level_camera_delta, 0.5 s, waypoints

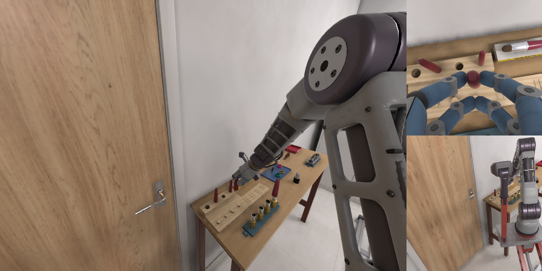R 187 457 578, -25 87 43, 87 0 50, 12, tips 18 -15 146, 18 13 146, -18 7 146, -18 -4 146. Base. Camera 617, 0 34 94, 100 0 0

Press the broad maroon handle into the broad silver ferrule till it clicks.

R622476453499531500488t500508496i500488495m500488494r500513494 B500500500
